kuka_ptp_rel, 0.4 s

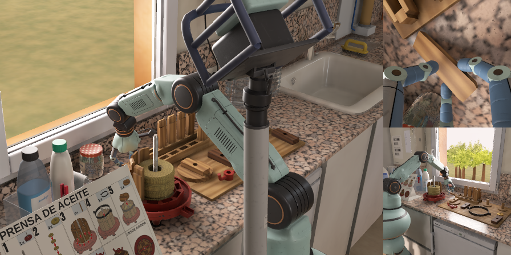R joints 4 46 72 -19 50 -108, 643 -105 59, 13 -26 -96, -42 86 -29, 35, tips 0 -22 146, 24 12 146, -24 12 146. Torso joints 306. Base. Camera -557 1100 1060, 55 -71 -45, -78 -63 4

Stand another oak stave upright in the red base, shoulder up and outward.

PTP_REL {A1 2.29, A2 1.02, A3 -7.61, A4 7.71, A5 9.08, A6 -4.20}
GRIP(19.9)
